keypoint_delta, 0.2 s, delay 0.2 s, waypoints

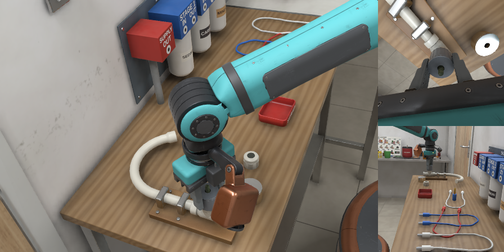R -37 670 532, 0 100 0, 79 0 61, 42. Camera 755, -8 67 74, 99 11 0

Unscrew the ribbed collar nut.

R499498501549500485454500514
